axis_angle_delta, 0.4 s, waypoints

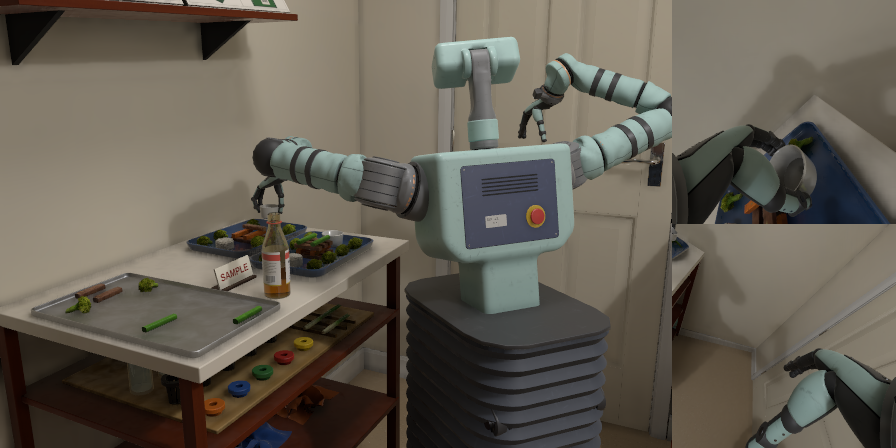R 354 -341 277, 0 0 -100, 100 0 0, 81, tips 13 -10 103, 18 89 104, 3 90 105. L 666 330 74, 0 0 -100, -68 -74 0, 52, tips 13 -8 105, 20 -73 106, 5 -72 105. Base. Camera -1177 796 508, 91 -33 -25, -35 -94 -2

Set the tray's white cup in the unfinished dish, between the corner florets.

right position: 0.0 0.0 0.0
left position: 0.0 0.1 -3.4; gripper: 3.7; thumb: 0.0 -0.3 0.0; index: 0.0 0.0 0.0; middle: 0.0 0.3 0.0
base: 0.0 0.0 0.0
